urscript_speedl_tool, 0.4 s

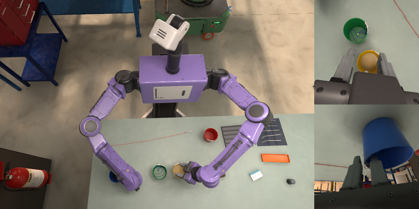R -216 1138 80, -46 83 31, -62 -5 -79, 19. L 117 1020 70, -53 83 18, 48 11 87, 46. Base. Camera 1208, 0 91 40, 100 0 0

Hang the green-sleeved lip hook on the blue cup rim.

speedl(in_tool([-0.049, 0.003, -0.106, 0.00, 0.00, 0.00]), a=5) # right
rq_move(195) # right
speedl(in_tool([0.000, 0.000, 0.000, 0.00, 0.00, 0.00]), a=5) # left
rq_move(129) # left
set_base([0.000, 0.000, 0.000])
